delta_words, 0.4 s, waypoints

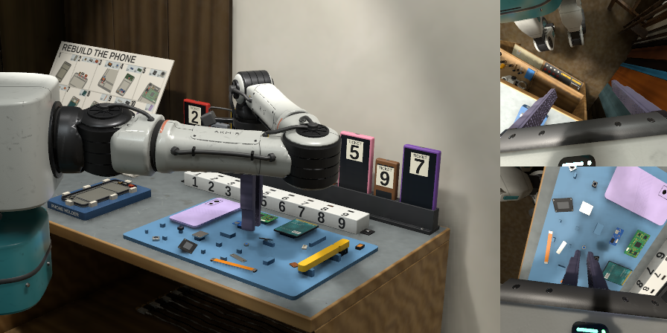R 10 580 1459, 0 100 1, 40 -1 92, 16. L -620 459 1490, 0 100 0, -100 0 -3, 128. Camera 639, 0 31 95, 100 -1 0

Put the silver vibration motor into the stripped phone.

R left 5 down 38 away 2 tipaway 0 L right 0
